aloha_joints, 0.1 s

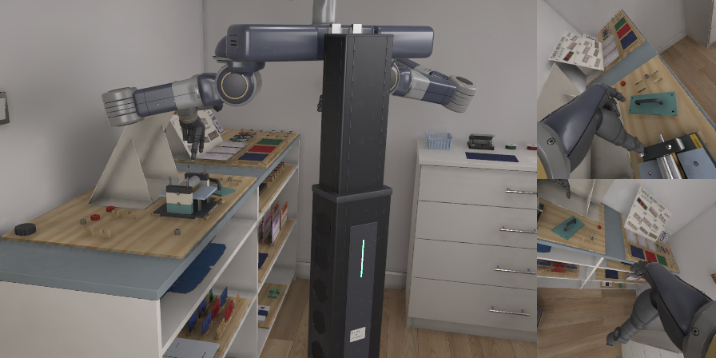R joints 91 80 -69 121 87 -76 9, 389 -298 278, -1 0 -100, 94 34 -1, 96, tips 15 -25 115, 21 119 116, 4 119 117, -13 120 113, -28 116 93. L joints 55 77 -93 99 68 -53 14, 520 161 157, 1 1 -100, -83 56 0, 64, tips 15 8 124, 15 -97 125, 6 -44 74, -10 -40 66, -21 -39 60. Torso joints 658. Base. Camera -1162 776 569, 85 -45 -27, -46 -89 1
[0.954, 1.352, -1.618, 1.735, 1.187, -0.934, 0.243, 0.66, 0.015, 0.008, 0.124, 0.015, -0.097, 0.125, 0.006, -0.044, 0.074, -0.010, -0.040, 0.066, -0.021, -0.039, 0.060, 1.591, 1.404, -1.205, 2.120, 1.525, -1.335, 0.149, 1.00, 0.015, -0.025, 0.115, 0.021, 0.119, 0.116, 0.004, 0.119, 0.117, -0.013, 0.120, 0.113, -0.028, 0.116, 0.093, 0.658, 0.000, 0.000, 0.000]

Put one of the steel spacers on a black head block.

[0.738, 1.358, -1.577, 1.607, 1.113, -0.971, 0.391, 0.50, 0.015, -0.004, 0.124, 0.015, -0.085, 0.125, 0.006, -0.044, 0.074, -0.010, -0.040, 0.066, -0.021, -0.039, 0.060, 1.591, 1.405, -1.202, 2.120, 1.528, -1.336, 0.149, 1.00, 0.015, -0.026, 0.116, 0.021, 0.119, 0.116, 0.004, 0.120, 0.117, -0.013, 0.119, 0.114, -0.028, 0.116, 0.093, 0.657, 0.000, 0.000, 0.000]
